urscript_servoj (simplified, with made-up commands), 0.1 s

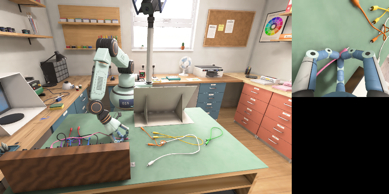R joints 17 54 92 48 49 -83, 513 -23 826, 4 56 -83, 89 36 29, 6, tips 0 -11 132, 9 5 130, -10 6 132. Torso joints 307. Base. Camera 1138 15 1339, -92 13 -38, 13 99 1
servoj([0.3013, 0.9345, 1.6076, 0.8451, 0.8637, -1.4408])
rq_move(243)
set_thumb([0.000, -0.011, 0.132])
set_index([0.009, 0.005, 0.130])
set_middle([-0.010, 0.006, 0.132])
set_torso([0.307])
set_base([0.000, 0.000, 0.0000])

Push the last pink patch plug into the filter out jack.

servoj([0.3006, 0.9381, 1.6055, 0.8480, 0.8634, -1.4435])
rq_move(255)
set_thumb([0.000, -0.009, 0.130])
set_index([0.008, 0.005, 0.130])
set_middle([-0.006, 0.003, 0.130])
set_base([0.000, 0.000, 0.0002])
